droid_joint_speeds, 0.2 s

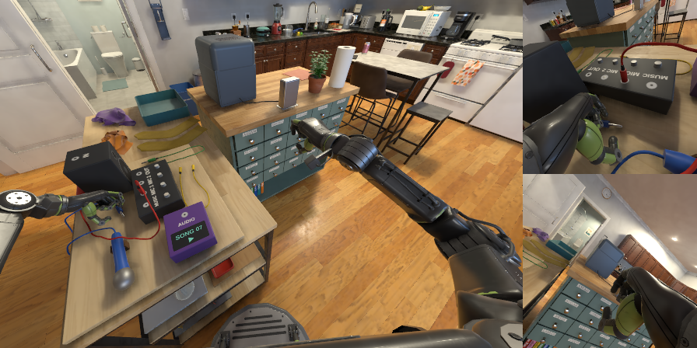R joints 44 48 -40 116 28 -45 38, 579 -156 240, 59 24 -77, 71 29 64, 16, tips 17 25 106, 17 69 108, 6 43 74, -10 40 66, -21 39 60. L joints 20 56 -3 67 90 -72 -29, 474 478 36, -10 -36 -93, -97 25 0, 24, tips 16 -20 107, 16 -74 108, 6 -44 74, -10 -40 66, -22 -39 59. Torso joints 406. Base. Camera 102 -5 577, 70 -6 -72, -8 -100 0

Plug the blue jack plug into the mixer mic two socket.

[0.00, 0.00, 0.00, 0.01, 0.00, 0.00, 0.00, 0.83, 0.000, 0.000, 0.000, 0.000, 0.000, 0.000, 0.000, 0.000, 0.000, 0.000, 0.000, 0.000, 0.000, 0.000, 0.000, 0.61, -0.17, -0.27, -0.63, -0.11, -0.23, -0.41, 0.80, 0.000, 0.000, 0.000, 0.000, 0.005, 0.004, 0.000, 0.000, 0.000, 0.000, 0.000, 0.000, 0.000, 0.000, 0.000, 0.000, 0.000, 0.000, 0.00]
